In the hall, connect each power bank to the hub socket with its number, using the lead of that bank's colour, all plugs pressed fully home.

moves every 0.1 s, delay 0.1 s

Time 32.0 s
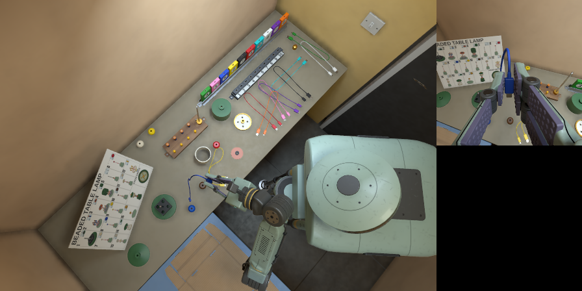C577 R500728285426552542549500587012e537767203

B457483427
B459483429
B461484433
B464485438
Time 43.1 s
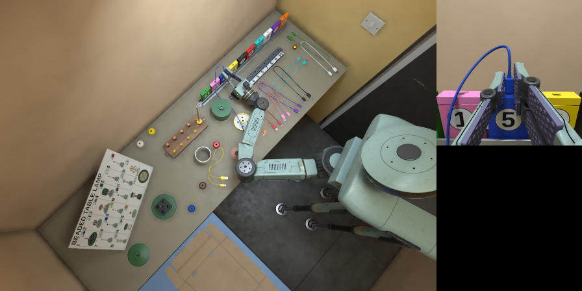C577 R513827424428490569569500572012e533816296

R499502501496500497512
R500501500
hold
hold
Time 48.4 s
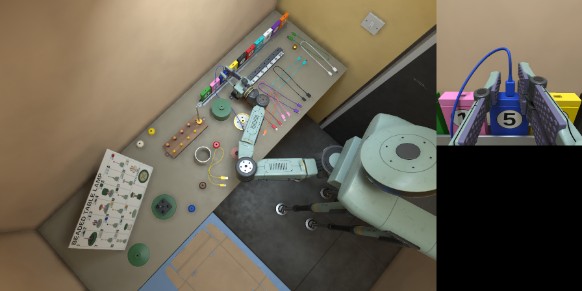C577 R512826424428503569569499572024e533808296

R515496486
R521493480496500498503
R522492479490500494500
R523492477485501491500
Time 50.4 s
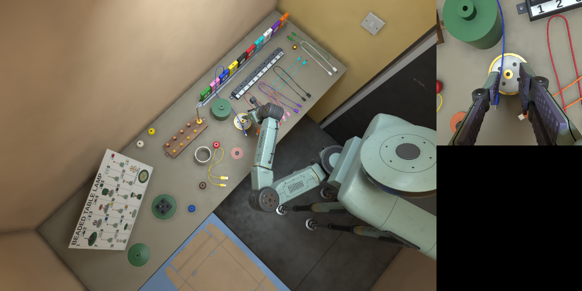C577 R540831364475594522585511551027e546776261

R503512468486504487500e503501493
R503512467486504487500e503500496
R503512468486504488500e501503497
R502511471487503489500e500503498
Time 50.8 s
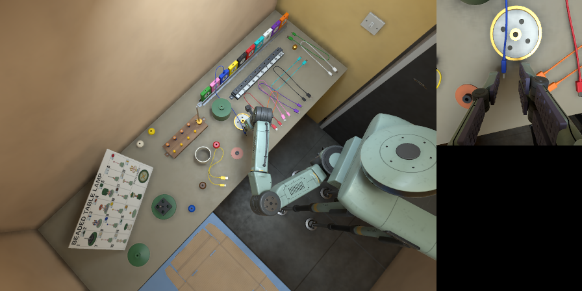C577 R542837350494600503590504544027e547778258

R502508478490502491500e500501499
R501504487494501494500
R500502494
hold
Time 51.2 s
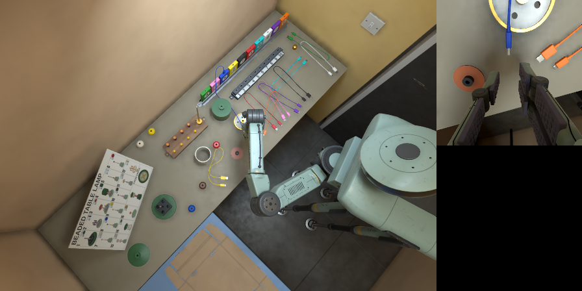C577 R542839343504600493591500542027e547778257

hold
hold
R498505505501500501493
R496509510503499502500
R494513514505498502500
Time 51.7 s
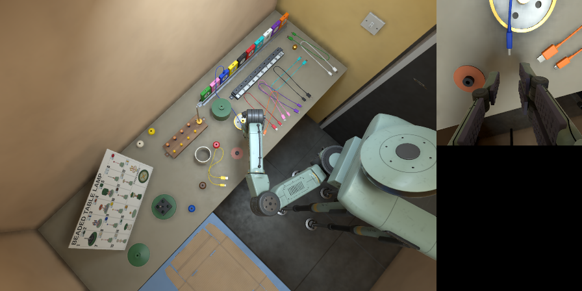C577 R542840344503600494591500542023e547780258

R493516515505498502500
R495517511504499502500e496508503
R499517504e498507501
R500516500e499506499
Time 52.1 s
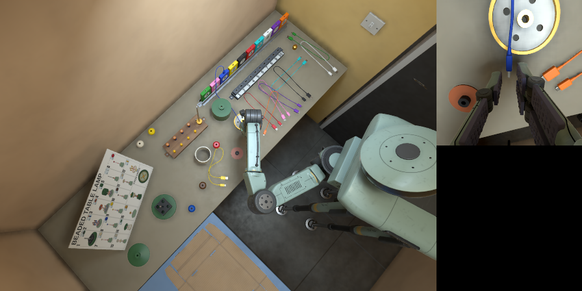C577 R539846349500600500590500544020e545783259

R500515499
R500512500
R500509500
hold
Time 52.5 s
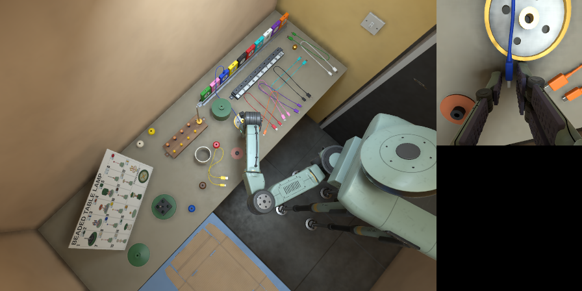C577 R539853349500600500590500544020e544786259

hold
R500500500500500500480
hold
hold
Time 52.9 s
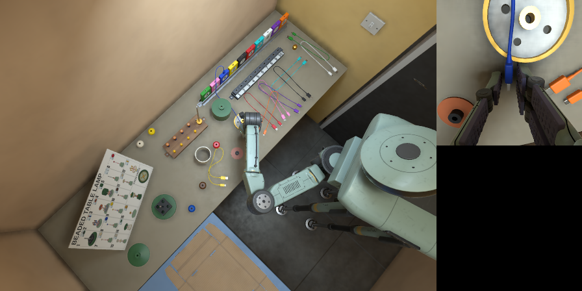C577 R539854349500600500590500544016e544786259

hold
hold
hold
hold
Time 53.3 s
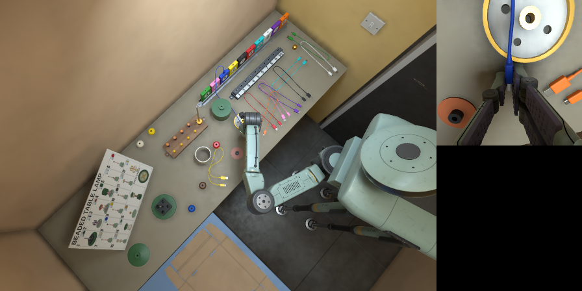C577 R539854350500600500590500544008e544786259

hold
hold
hold
R503494494
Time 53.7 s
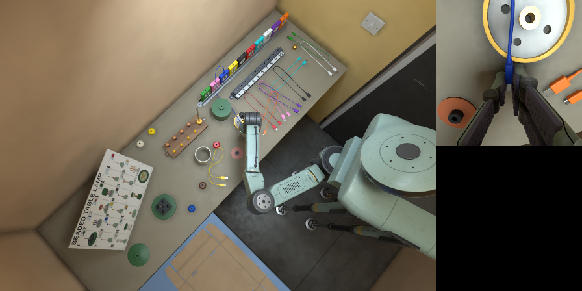C577 R539854350500600500590500544007e544786259

R506490487
R510492477
R513499471e519498471
R510506477
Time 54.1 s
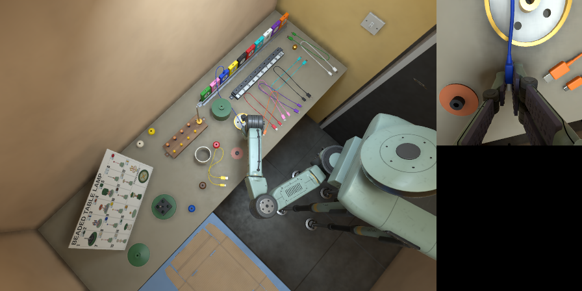C577 R543851342500600501590500544007e550785250

R506509486499501500520
R502507494
hold
hold
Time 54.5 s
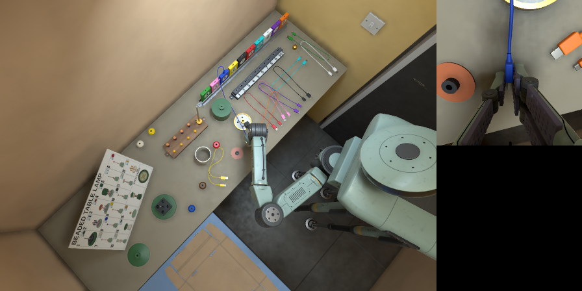C577 R545854337499600500590500543016e552786247

R500500500
hold
R500498500
R500487501
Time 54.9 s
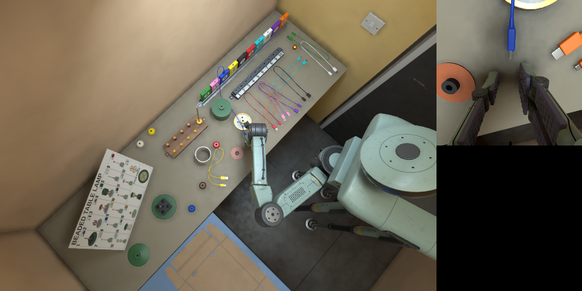C577 R545854337500600500590500543028e552786247

R499475502
R499470502e502486503
R499472503e502485503
R499482502e501490502
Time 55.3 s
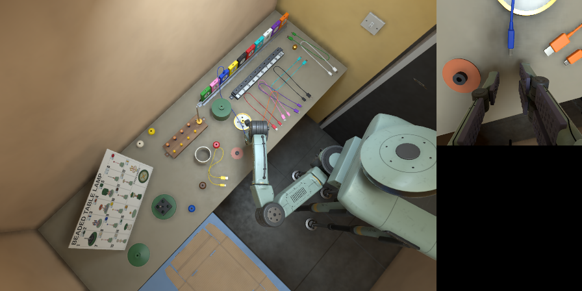C577 R545843337499600500590501543028e553781248

hold
hold
hold
hold
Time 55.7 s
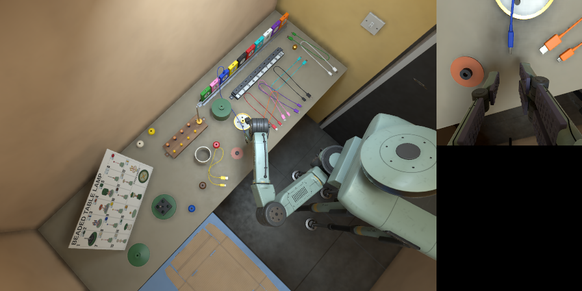C577 R544840338500600500590500543028e553780248

hold
R492504507503500493492
R485507515506500487500
R482509517507500485500
R483508517507500486500e488524511
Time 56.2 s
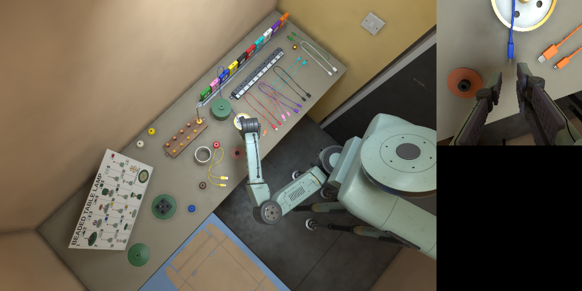C577 R539843343515599507589483543020e549788250

R483508517507500486500e489522511
R484509516507501487500e489520514
R492513511505501492500
R502517506
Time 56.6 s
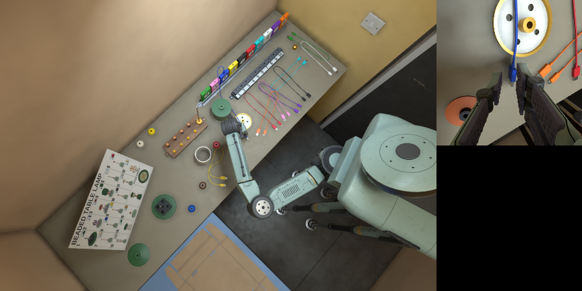C577 R533847349533593515584463539020e545797255

R505513503
R503508501
R501506500
R501506499
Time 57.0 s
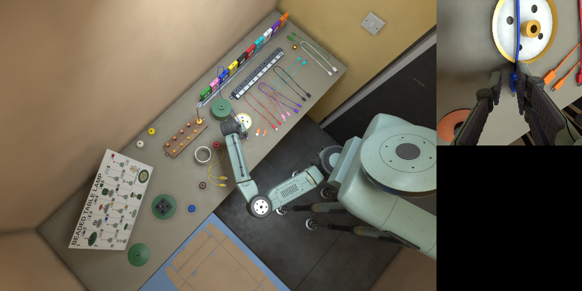C577 R535851350533593516584464539020e545800255

R502506497
R503505494499500500500
R505505492
R505505492
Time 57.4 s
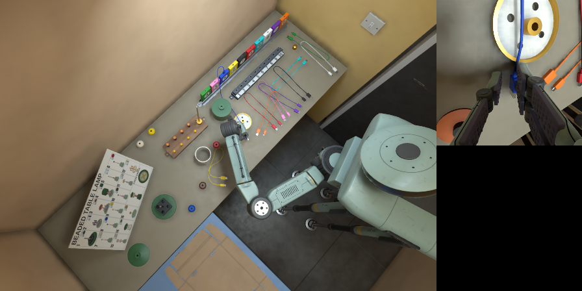C577 R535852349533593516584463540020e546801254

R505503495e503498495
R505503498e501495499
R506503501e500498500
R506503501
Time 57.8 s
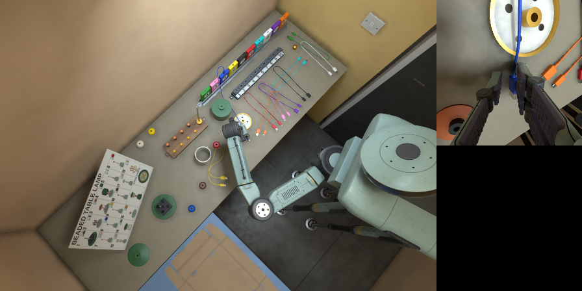C577 R537852348533593516584463540020e546800253

R506504501
R505505501
R504506501
R503506500
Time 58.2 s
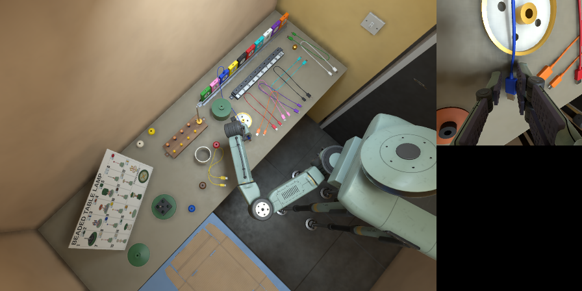C577 R539853349533593516584463540020e546800253

R502505500
R502502500500500500497
R502502501
R502502501499500501500
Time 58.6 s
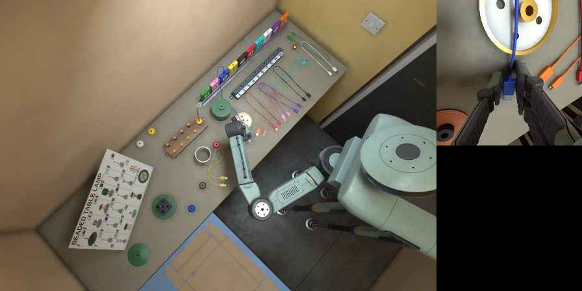C577 R540853349533593516584464540018e546801253

R503502501497500506497
R504501502495500512500
R504501502493500514500e498475506
R503501501493500515496
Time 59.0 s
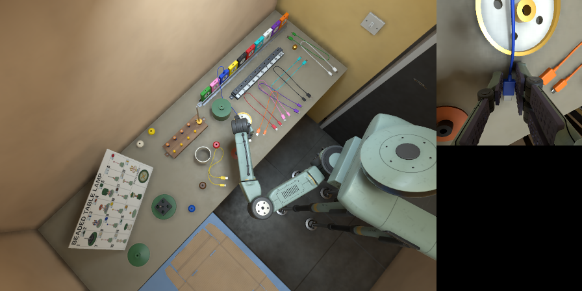C577 R541854350518598509589480542017e545794255

R503500501493500515508
R503500501494500513500
R503504501496500508500
R503508502
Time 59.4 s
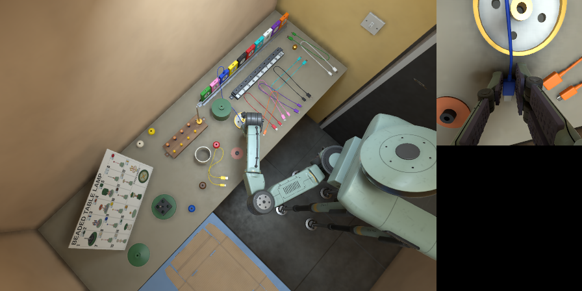C577 R542854350500600500590500543017e544786260

R503507502
R504506502500500499490
R504504502
R503503502
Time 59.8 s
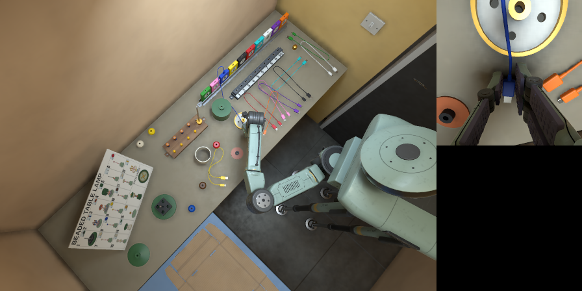C577 R543855350499600500590501543017e544786260

R502502501
hold
hold
hold
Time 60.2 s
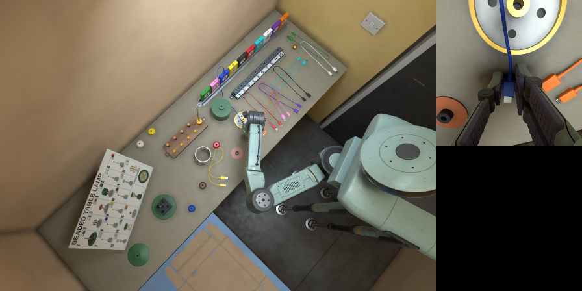C577 R543855350500600500590501543016e544786261

hold
hold
R501493501
R501483501e502491499
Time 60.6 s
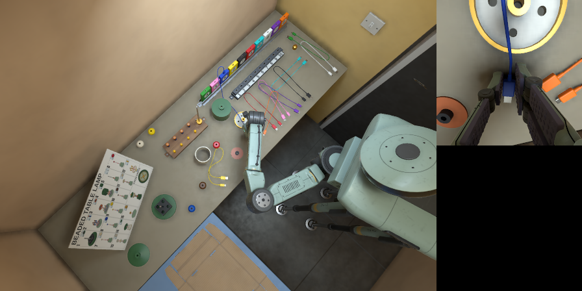C577 R544854351500600500590500543016e544786261

R500473500e504484498
R501469502501500501500e504485499
R504476514506498506500e503488501
R508485528510496510500e499490508
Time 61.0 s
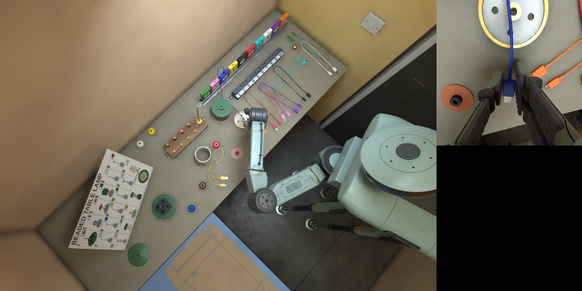C577 R544842353496600504590502544016e545780260

R510488534513495512500e498491511
R510488534514495513500e498490511
R511488534515496512500e498490514
R512488535515496512500e496491518
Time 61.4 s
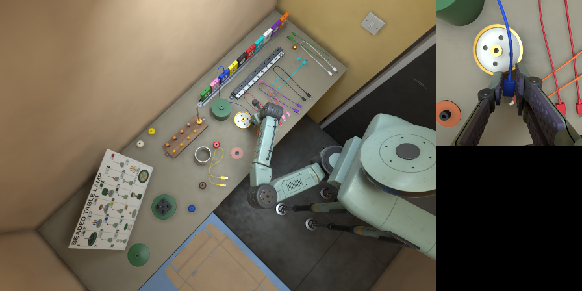C577 R549837368477595522585509551016e544775266

R512489535514496512500
R512490534514496512500e489502527
R513490535515496512500e486510532
R513490535516496511500e489507536
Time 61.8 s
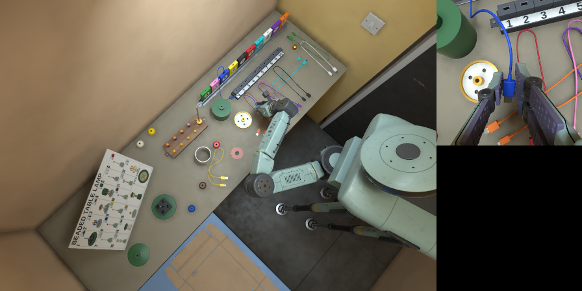C577 R554832382461584537581512558016e541773275

R514490535516496511500
R514491534515497511500
R515492535516497511500
R515493534516497510500
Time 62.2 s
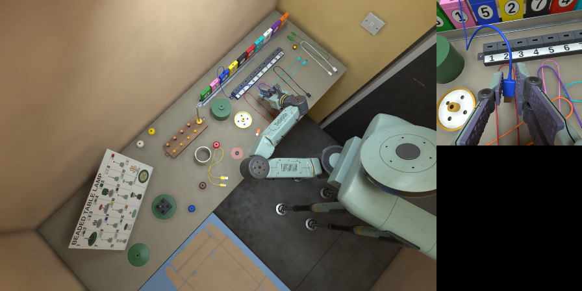C577 R561828399444563554575510566016e537774298

R515493533516497511500
R514494532516498511500
R513495533516498510500
R510497533516498510500
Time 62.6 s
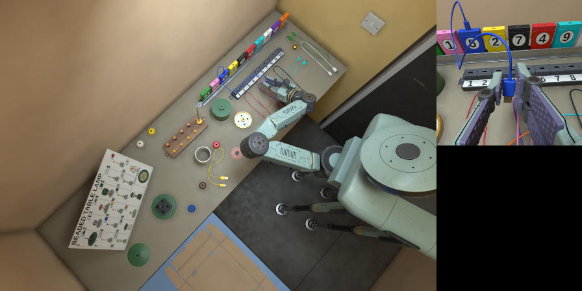C577 R567825414434539564571504570016e539776321

R504501531516499510500
R497506529516499510500
R488511524517499510500
R483515519515500510500
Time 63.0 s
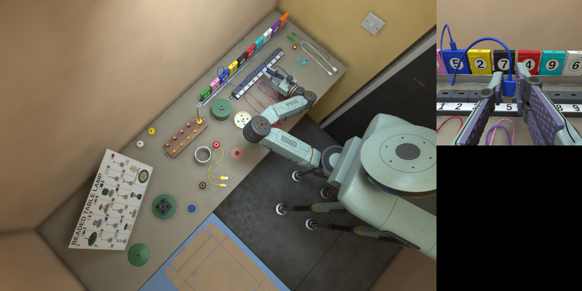C577 R566828426428511569569497572016e543783337

R482515515509501506500
R484514514
R486512513500500500500e500504502
R487512512
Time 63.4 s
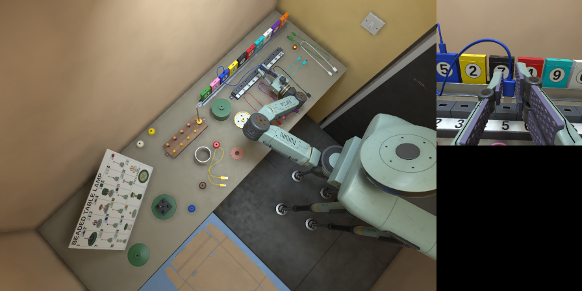C577 R560833432428501570570495572016e543787339

R490511509
R494509505
R497505502
R499502501
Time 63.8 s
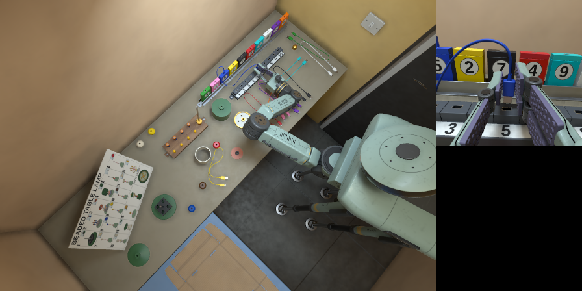C577 R556838436428502570570495572016e543790341

hold
hold
R501503499
R502506498
R501507499501500501500
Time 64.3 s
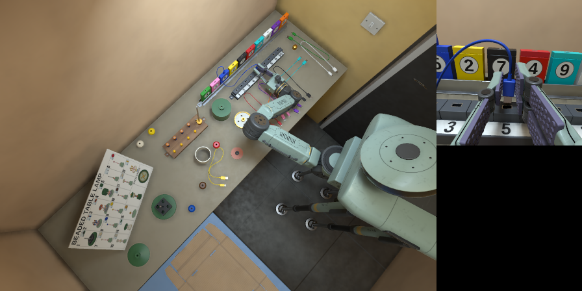C577 R556839435428502570570495572016e543791341

R500507500
R499505500
R499504500
R499507500499499499500
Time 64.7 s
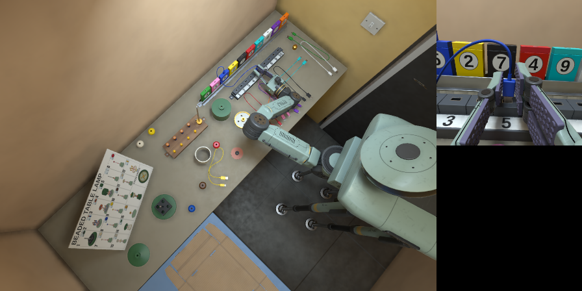C577 R556841435428500570570495571016e543792342

R500510500
R500513500498500498500
R500515500
R500518500
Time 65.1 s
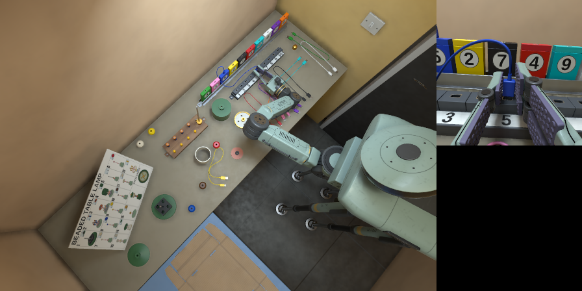C577 R556842435428499569569494572016e543794342

R500521500496500497500
hold
hold
hold
R499508500497501498500
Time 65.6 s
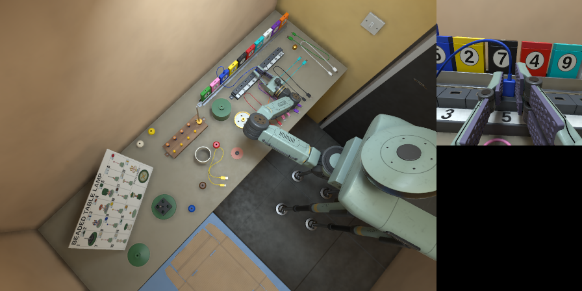C577 R556843435428499569569494572016e543796343

R499500500e500493497
R500498501498500499500e500492499
hold
hold
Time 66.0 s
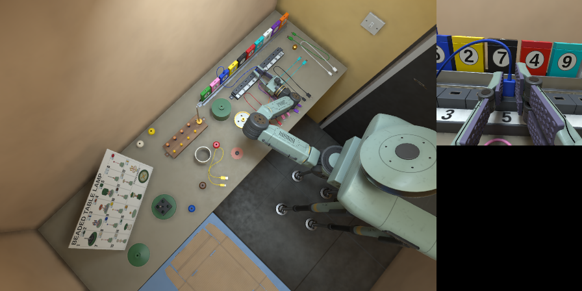C577 R556843435428501569569494572016e543794342

hold
R500499500500500500511
hold
R500499500
hold
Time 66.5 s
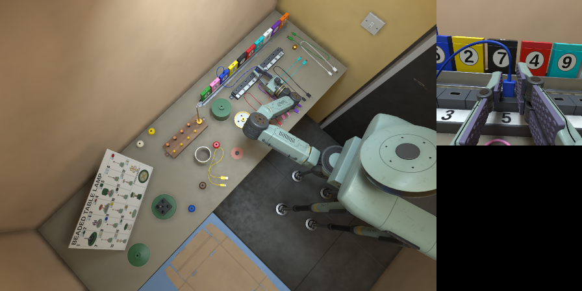C577 R556843435428501569569494572022e543794342

R501500498
R510497491
R518495483
R519493482
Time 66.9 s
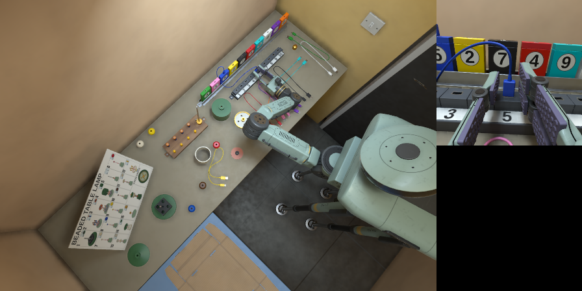C577 R558842434428501569569494572027e543793342

R515492484
R513492486
R513492487
R512492489
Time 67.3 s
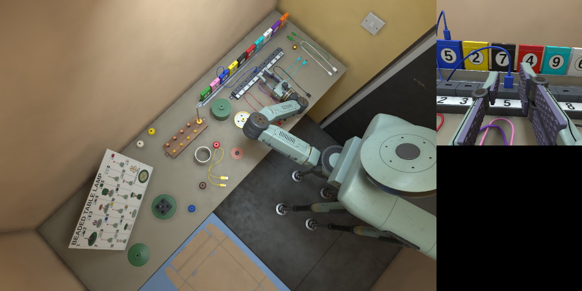C577 R566838425428501570569495572027e543792342

R509494492
R505497495
Re502496503
hold
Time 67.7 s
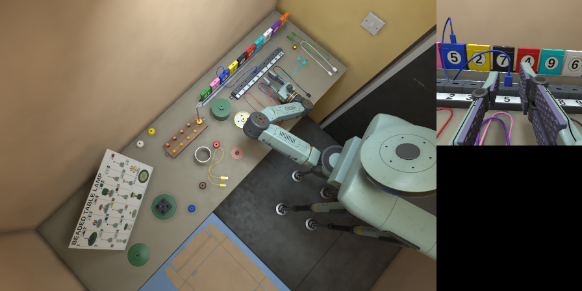C577 R569836422428501570569494572027e543792342

hold
hold
hold
R506501499496500497500
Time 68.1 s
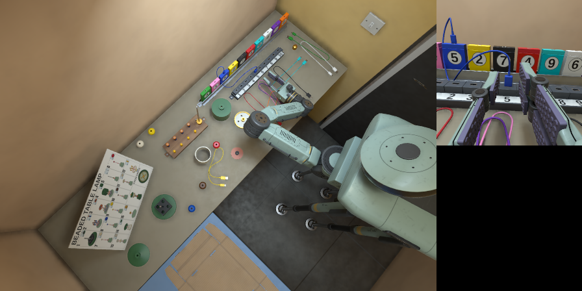C577 R569836422428501569569495572027e544791343

R513501497492500494500
R518501495489500491500
R521502495486500488500
R523502495485501487500
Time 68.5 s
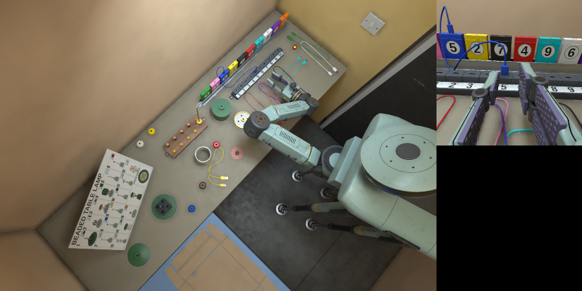C577 R575837421429518568569497573027e544791343

R524501494485501487500
R523501494486501487500e504492504
R523502494486501488500e509474507
R524501494485501487500e511468506
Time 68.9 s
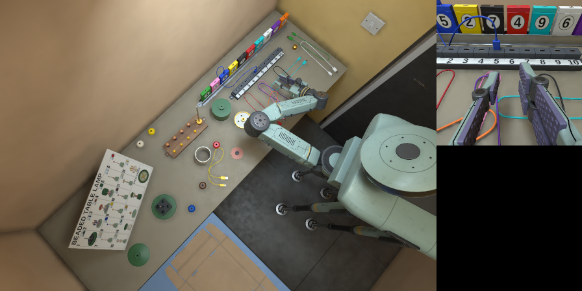C577 R586838418436546562570500572027e544791343

R524501494485501487500e509474504
R524502494486501487500e506487504
R524502493485501487500e503500505
R523502493485501486500e502507505
